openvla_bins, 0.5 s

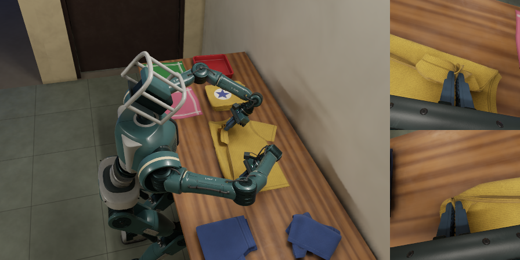R 196 233 1667, -64 64 41, -26 -69 68, 4. L 158 -13 1876, -65 64 41, -26 -69 67, 5. Base. Camera 1384, 5 -70 -71

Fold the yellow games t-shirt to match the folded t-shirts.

135 135 138 123 117 140 15 142 145 151 124 114 141 15 128 128 128
